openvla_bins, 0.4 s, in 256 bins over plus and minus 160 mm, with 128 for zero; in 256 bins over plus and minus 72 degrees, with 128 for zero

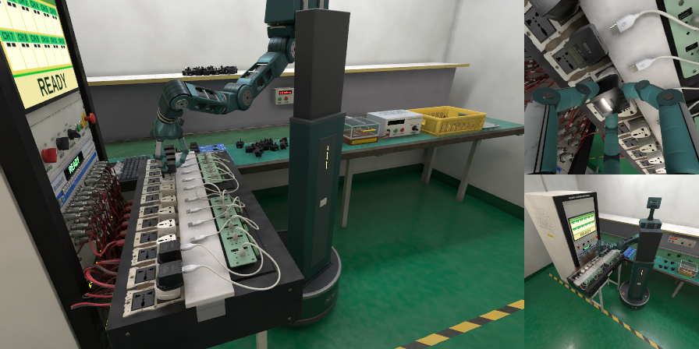R -304 -34 912, -6 92 40, 74 31 -60, 35, tips 0 -27 151, 20 12 151, -23 14 151. Base. Camera 540, -2 -91 -41

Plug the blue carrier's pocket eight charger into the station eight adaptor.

128 130 129 128 128 128 35 128 128 128 128 129 129 128 127 128 128 128 128
